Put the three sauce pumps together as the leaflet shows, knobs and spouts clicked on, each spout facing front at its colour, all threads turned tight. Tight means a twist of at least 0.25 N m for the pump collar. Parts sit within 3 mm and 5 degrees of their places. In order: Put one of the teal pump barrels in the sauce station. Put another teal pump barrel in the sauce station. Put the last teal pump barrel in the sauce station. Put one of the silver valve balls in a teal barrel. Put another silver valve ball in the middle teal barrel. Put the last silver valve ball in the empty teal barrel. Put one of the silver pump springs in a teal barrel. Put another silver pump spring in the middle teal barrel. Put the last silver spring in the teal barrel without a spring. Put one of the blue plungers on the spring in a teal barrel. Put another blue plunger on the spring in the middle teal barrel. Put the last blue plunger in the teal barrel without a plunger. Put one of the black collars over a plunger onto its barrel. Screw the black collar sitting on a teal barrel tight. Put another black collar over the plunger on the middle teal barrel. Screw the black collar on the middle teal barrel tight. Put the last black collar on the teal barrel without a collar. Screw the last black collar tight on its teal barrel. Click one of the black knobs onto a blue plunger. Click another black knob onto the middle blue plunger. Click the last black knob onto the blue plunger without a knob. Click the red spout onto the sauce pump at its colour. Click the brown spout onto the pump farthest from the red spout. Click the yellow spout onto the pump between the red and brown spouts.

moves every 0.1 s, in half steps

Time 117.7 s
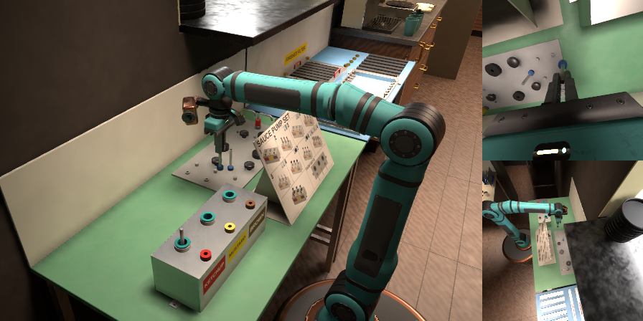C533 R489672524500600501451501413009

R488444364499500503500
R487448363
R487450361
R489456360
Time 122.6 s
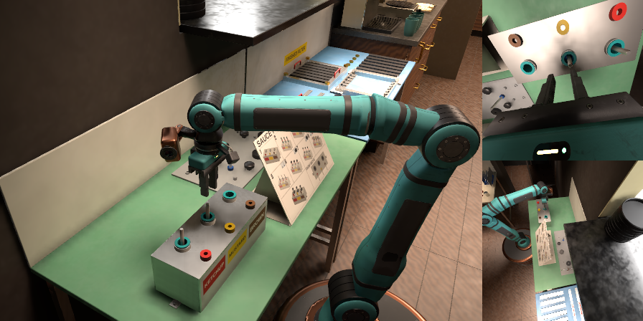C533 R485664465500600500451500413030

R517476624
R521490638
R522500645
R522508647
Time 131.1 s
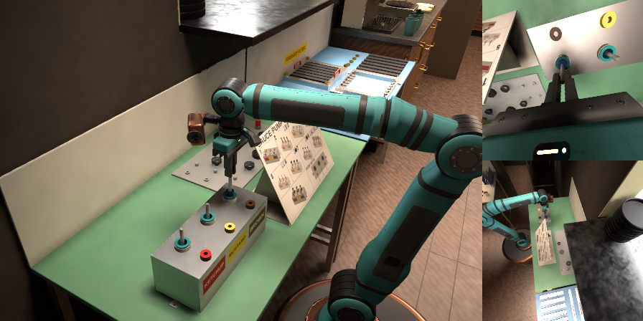C533 R498665483500600500451500413009

R502514499
hold
hold
hold
hold
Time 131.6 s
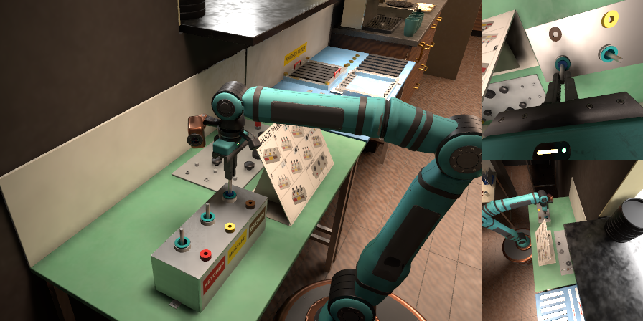C533 R498667482500600500451500413009

R503512501
R503526501
R502540499
R502546499
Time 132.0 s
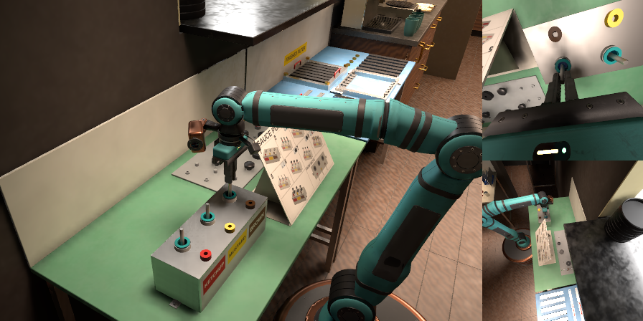C533 R499671483500600500451500413009

R502542499
R502530499500500500517
R502516499
R502506499
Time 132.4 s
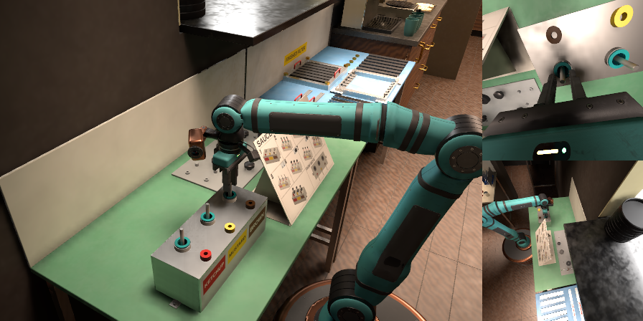C533 R499676483500600500451500413026

hold
R502496499
R502482499
R503466501
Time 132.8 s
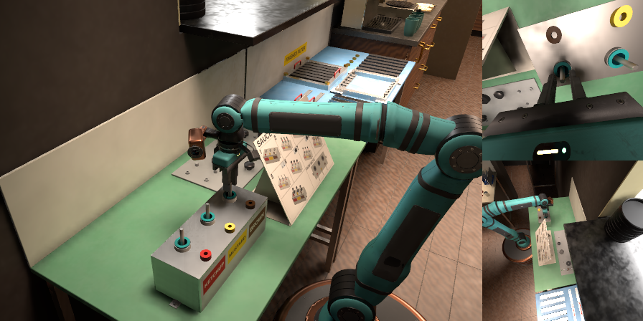C533 R499676483500600500451500413026

R502448503
R502440511
R499444529
R497456553
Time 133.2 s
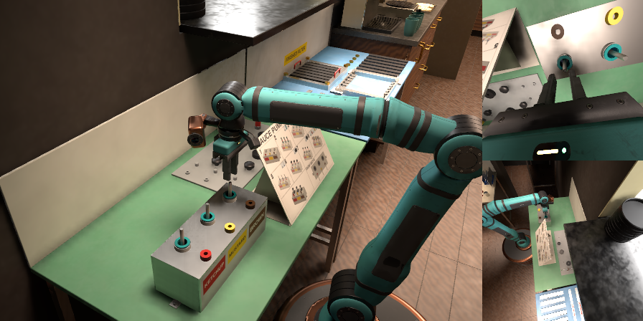C533 R498667485500600500451500413026

R493472586
R493488613500500500540
R492502631501500502540
R492514638503500501536
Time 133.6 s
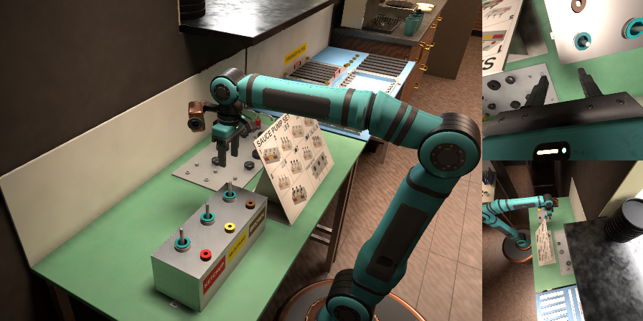C533 R497665503500600499451499413068

R492522640
R491528641
R492532640502500499500
R491534638
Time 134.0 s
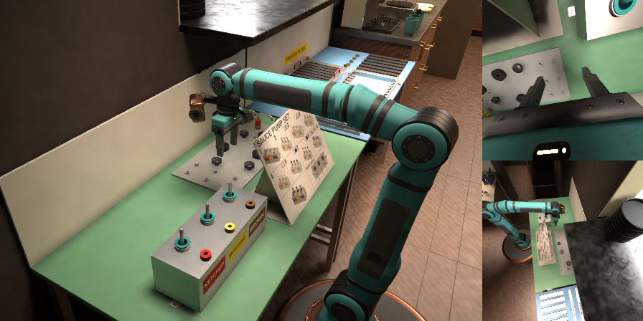C533 R495669525500600499450499413072

R491536637
R490540638
R491542638
R491544638
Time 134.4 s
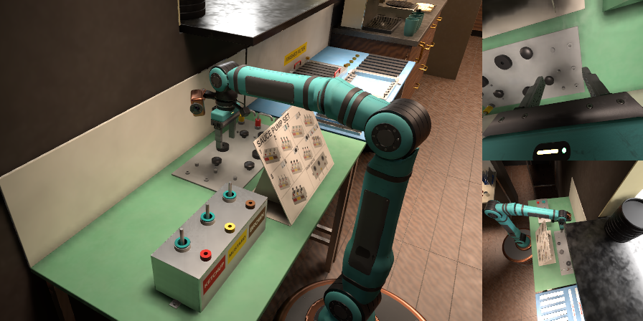C533 R493676548500600499450499413072

R492546635
R491548633
R491550633
R489554632
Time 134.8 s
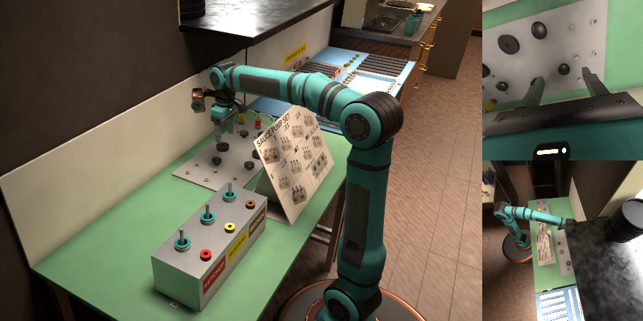C533 R492683567500600499450499413072

R490556632
R489560627
R490560620
R491562610
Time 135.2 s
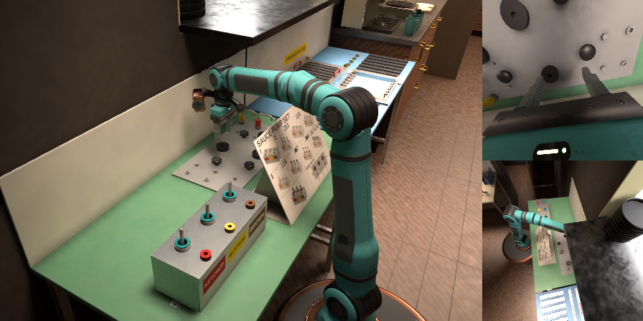C533 R490694590500600499450499413072

R494560587
R495556566
R496546540
R498532520
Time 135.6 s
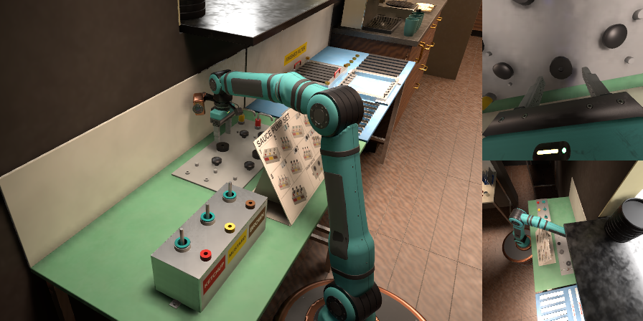C533 R489703601500600500450500413072

R498518508
hold
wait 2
R501498497
hold
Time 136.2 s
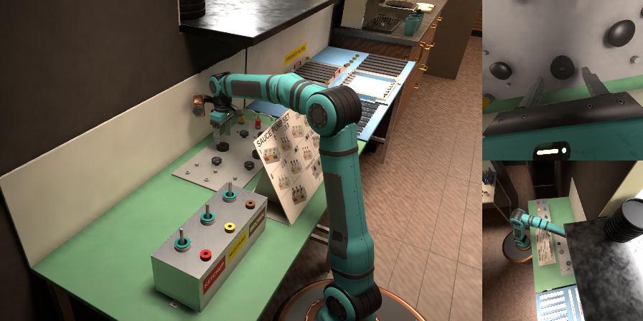C533 R489705602500600500451500413072

hold
hold
R500496496
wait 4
R501512497
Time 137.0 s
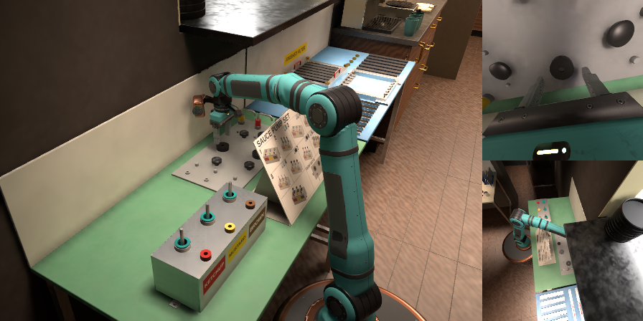C533 R488704602500600500451500413072

R502530499
R503544498
R504550500
R503542498
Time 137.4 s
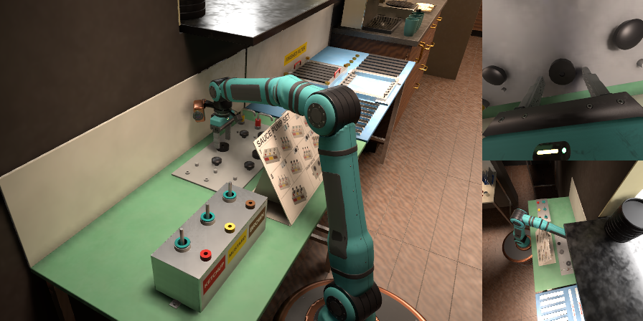C533 R489711602500600500451500413072

R502530499
R501516497
hold
hold
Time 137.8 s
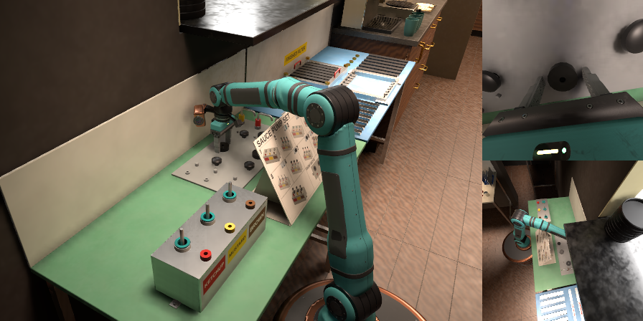C533 R489715602500600500451500413072

R499498498500500500460
R499498498500500500460
R501498497500500500460
R501496497500500500490
R501496497500500500490
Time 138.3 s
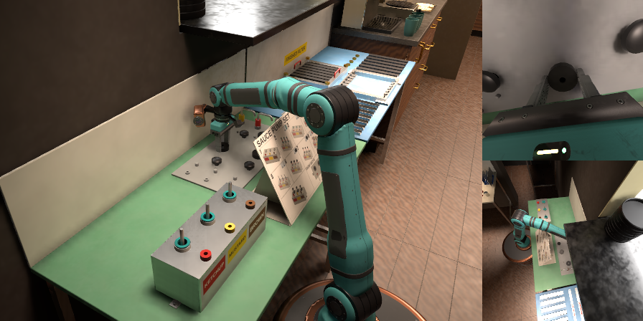C533 R489715602500600500451500413053

R501496497500500500490
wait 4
R502482499
R500466496
R499446479
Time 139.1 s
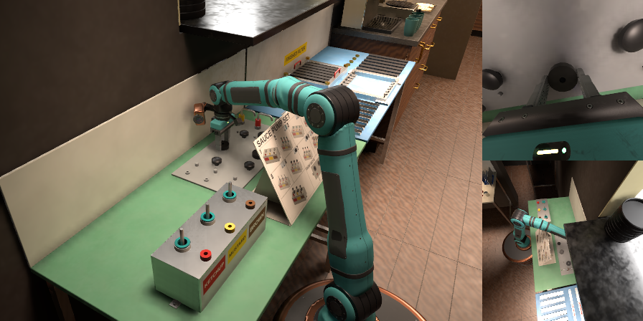C533 R489712601500600500451500413053

R496432458
R492426428
R490424399
R488430380
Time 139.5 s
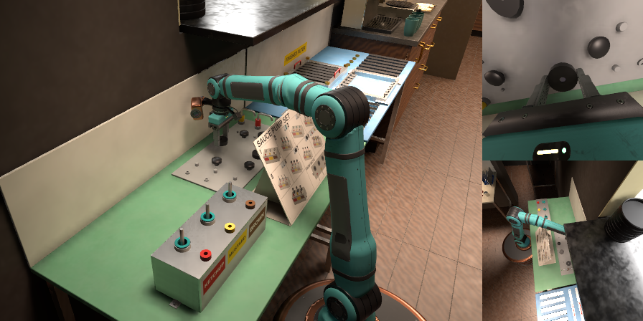C533 R488701590500600500451500413053

R487434369
R486440363
R485444361
R485448359
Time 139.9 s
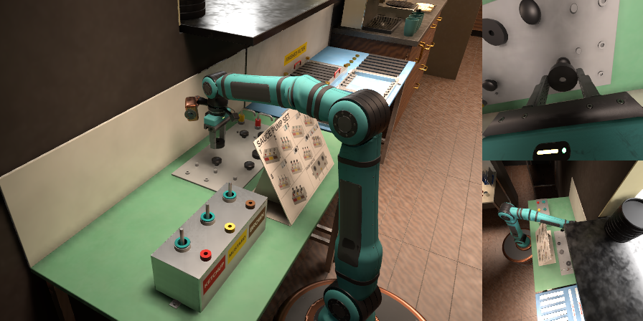C533 R485692568500600500451501413053

R484452359
R486454358
R486456358
R486456358
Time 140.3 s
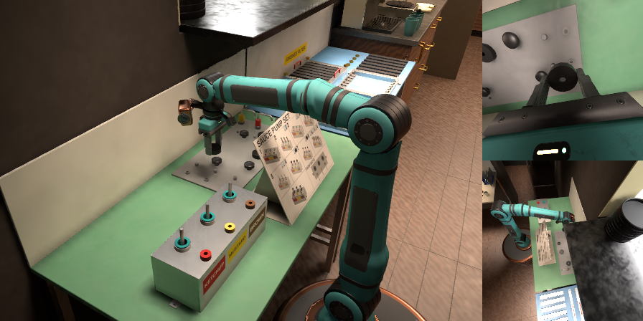C533 R483685549500600501451501413053

R486458358
R486460358
R485462357
R485462357
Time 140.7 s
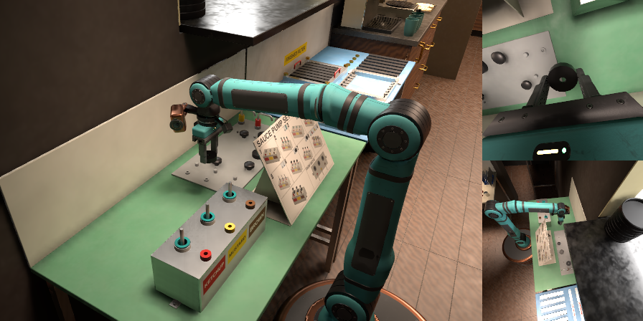C533 R480678523500600501451501413053

R485462357
R485464357
R485466357
R486468357
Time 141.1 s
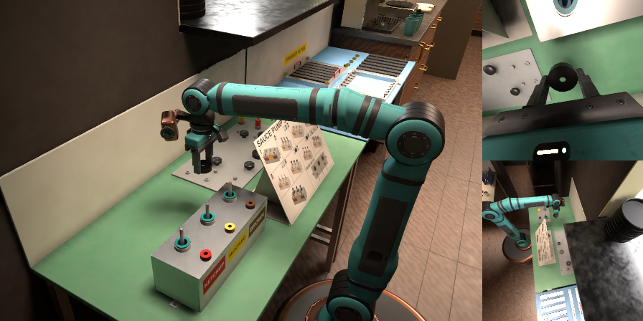C533 R478673503500600501451501413053

R485468355
R485470355
R485470355
R485472355
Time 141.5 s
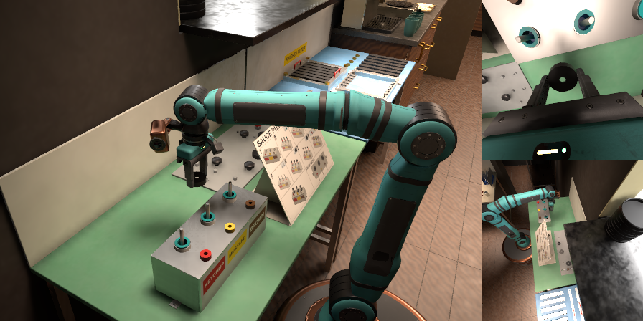C533 R475668477500600501451501413053

R485474355
R485478353
R486480355
R485486357
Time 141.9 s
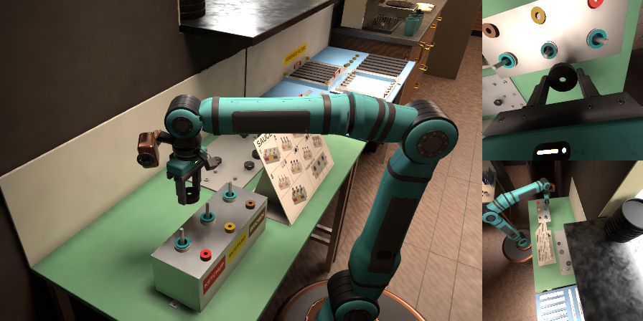C533 R472665454500600501451501413053

R485492366
R488504383
R492512406
R494518437
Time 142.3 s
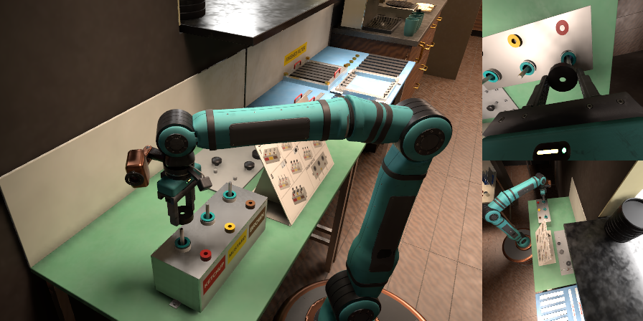C533 R470666436500600501451501413053

R498518464
R500514484
hold
hold
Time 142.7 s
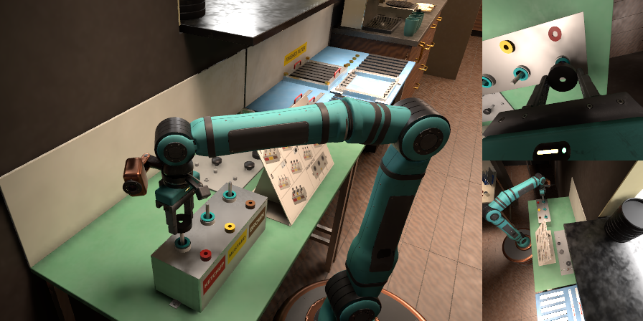C533 R470668432500600500451500413053

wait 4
R502498503
hold
hold
hold
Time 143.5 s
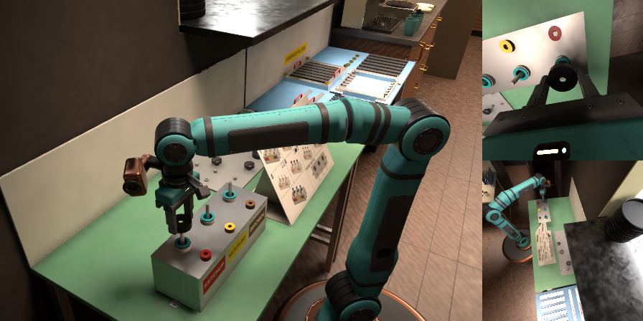C533 R470668433500600500451500413053

R503502501
R504510502
R504522502
R503530501
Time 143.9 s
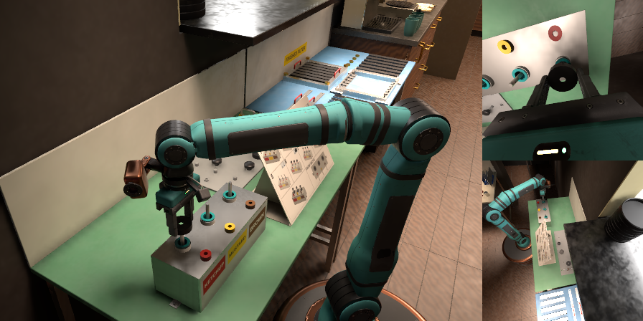C533 R470671433500600500451500413053

R503530501
R503526501
R503516501
hold
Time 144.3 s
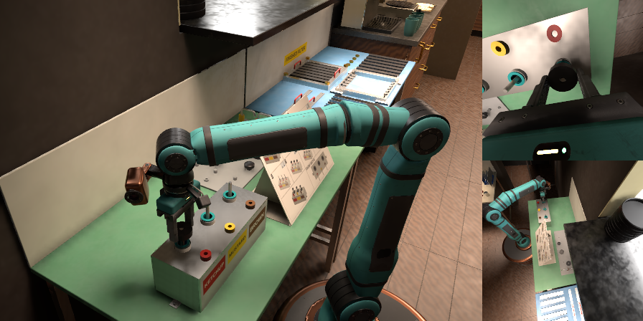C533 R470675433500600500451500413053

hold
hold
hold
R503514501
R503528501
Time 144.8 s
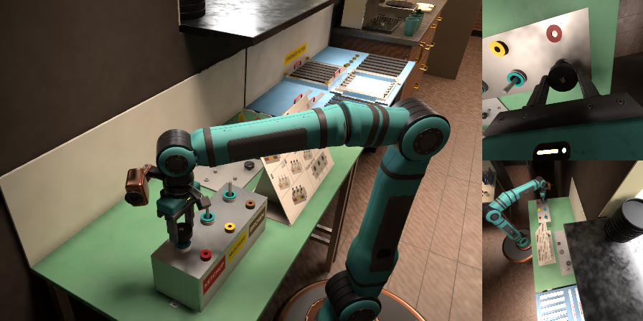C533 R470676433500600500451500413053

R503538501
R502538499
R502530499
R504522500500504500500
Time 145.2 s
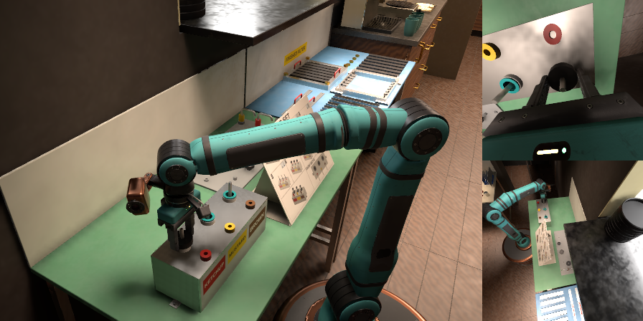C533 R470682433500600500450500413053

R503512501501524502500
R503504501501550502500
R503500501500582500500
R504500502500606500500
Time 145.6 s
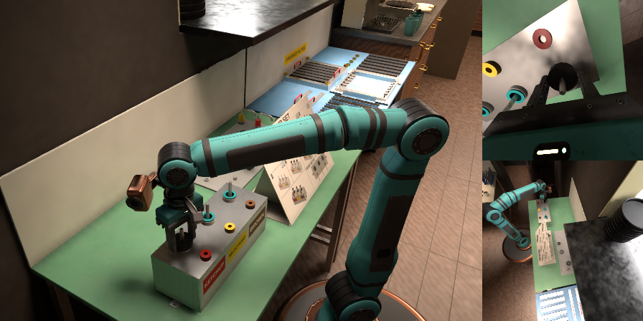C533 R470683433500600500433500426053

R504500502500620500500
R503500502500628500500
R504500502500630500500
R504500501500630500500
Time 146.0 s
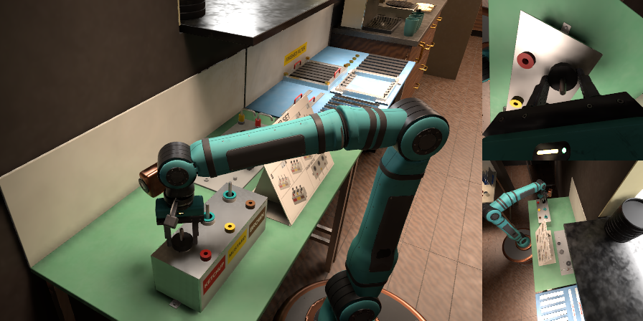C533 R470683433500600500400500495053

R504500503500630500500
R504500502500630500500
R502500501500630500500
R503500503500628500500
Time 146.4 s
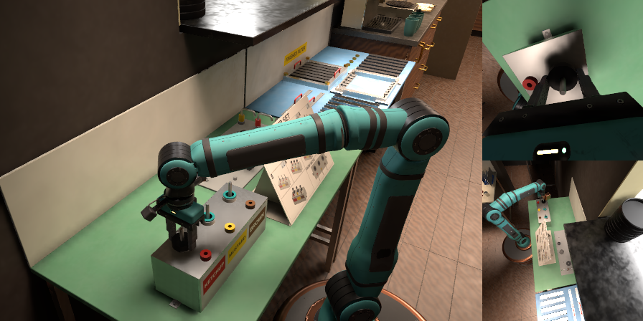C533 R470683433500600500421500562053

R504500502500616500500
R504500501501596499500
R503500502501562498500
R504500502501534498500
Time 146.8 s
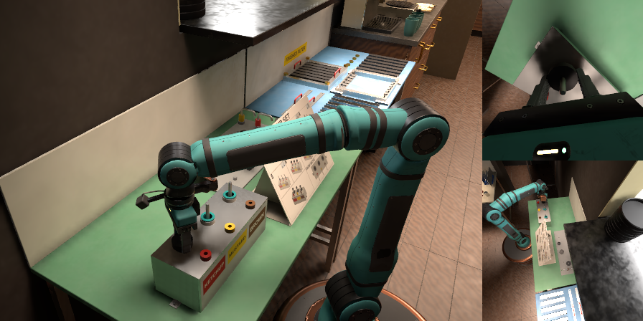C533 R470683433500600500458500591053

hold
hold
hold
hold
R504500501500500500511
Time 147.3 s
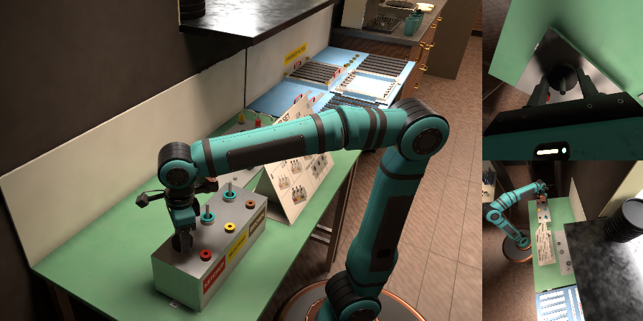C533 R470683433500600500464500593053

hold
hold
hold
R502496501500486500500
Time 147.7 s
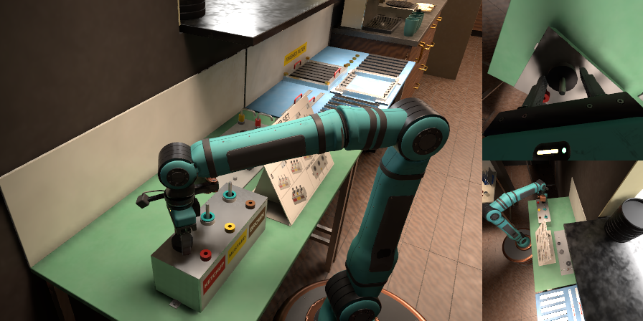C533 R470684433500600500463500593064

R502496501500460500500
R502498501500424500500
R504498502500392500500
R504498500500370500500
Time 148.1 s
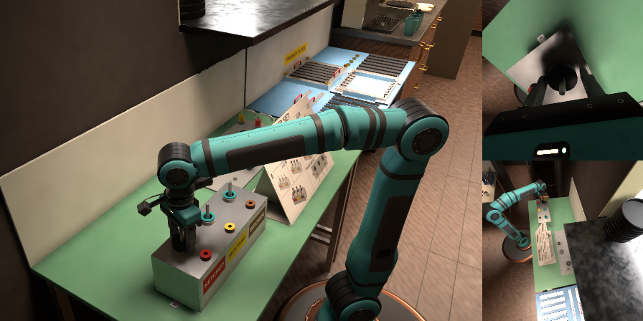C533 R470684433500600500428500569064

R503498500502360501500
R503498500501356502500
R503496501501354502500
R502496501500354500500
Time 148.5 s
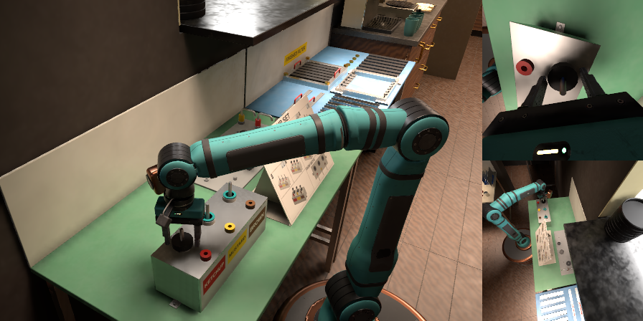C533 R470684433500600500400500496064

R502496500500352500500
R502498500498352500500
R503498499497354501500
R503498499499354502500
